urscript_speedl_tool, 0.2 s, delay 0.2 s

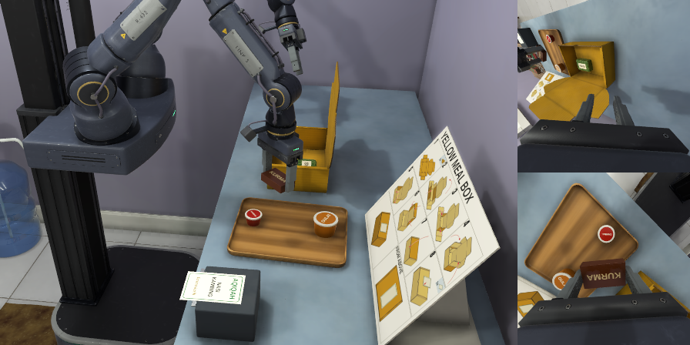R 57 678 1063, -1 100 0, -61 -1 79, 74. L 126 574 1516, 22 77 -60, 28 54 80, 35. Base. Camera 1593, 1 53 85, 100 -2 0

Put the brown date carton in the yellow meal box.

speedl(in_tool([-0.142, 0.185, -0.065, 0.01, 0.01, 0.62]), a=5) # right
rq_move(90) # right
speedl(in_tool([0.000, 0.000, 0.000, 0.00, 0.00, 0.00]), a=5) # left
rq_move(173) # left
set_base([0.000, 0.000, 0.00])
